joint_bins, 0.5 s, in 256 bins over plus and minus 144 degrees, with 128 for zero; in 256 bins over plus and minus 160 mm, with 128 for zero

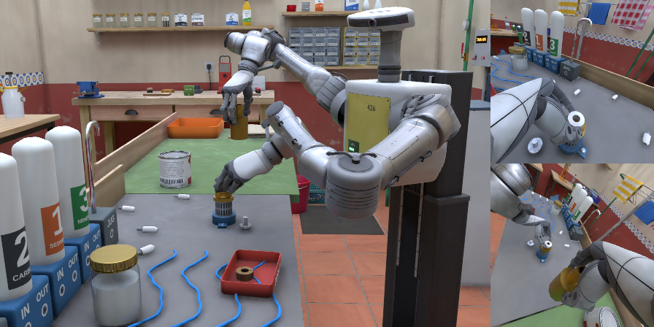R joints 125 93 -101 129 -78 55 -149, 444 -201 253, 0 0 -100, 87 50 0, 46, tips 14 20 134, 26 83 136, 6 82 135, -11 47 60. L joints 66 44 -54 129 -147 90 -51, 556 -3 102, 31 -62 -72, -89 -46 1, 18, tips 14 -25 134, 17 -70 135, 7 -49 68, -11 -46 60. Torso joints 666. Base. Camera 900 1162 457, -32 -92 -23, -94 33 -1

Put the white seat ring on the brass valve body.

128 128 128 128 128 128 128 77 128 128 128 128 128 128 128 128 128 128 128 128 128 128 128 128 128 128 128 66 127 147 131 126 109 133 128 128 128 128 128 128 128 128 128 128
